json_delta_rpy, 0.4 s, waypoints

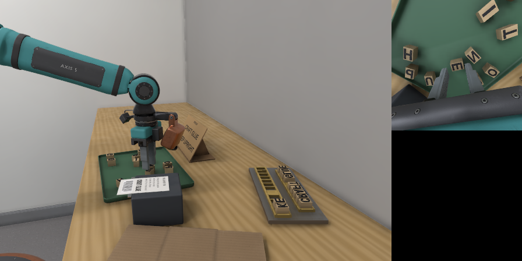R 600 -156 870, 0 -1 -100, 69 72 -1, 33. Base. Camera 376 -931 1191, 43 86 -27, 89 -45 -2

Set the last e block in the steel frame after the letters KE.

{"arm": {"position": {"x": -1.1, "y": 1.5, "z": -21.3}, "rotation": {"roll": 0.4, "pitch": -0.3, "yaw": 0.2}}, "base": {"forward": 0.1, "left": 0.0, "turn_left": 0.0}}
